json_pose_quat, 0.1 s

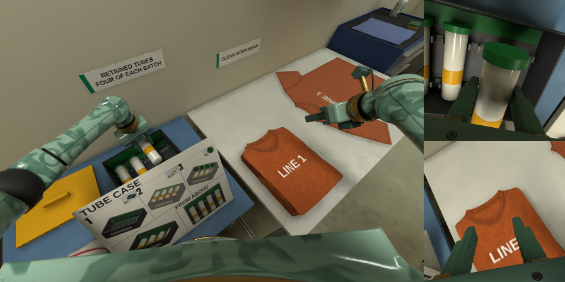R 443 -362 321, 57 13 -81, 20 -98 -2, 47. L 510 229 138, 3 -13 -99, 60 -79 12, 41. Base. Camera 96 -6 715, 58 -5 -81, -8 -100 0
{"right": {"position": [0.443, -0.362, 0.321], "rotation": [0.041, -0.947, -0.091, -0.304], "gripper": 0.047}, "left": {"position": [0.510, 0.229, 0.138], "rotation": [0.064, 0.947, 0.316, -0.006], "gripper": 0.041}, "base": [0.000, 0.000, 0.000]}

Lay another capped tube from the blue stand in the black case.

{"right": {"position": [0.443, -0.362, 0.320]}, "left": {"position": [0.509, 0.231, 0.090], "rotation": [0.083, 0.946, 0.312, -0.019], "gripper": 0.032}}
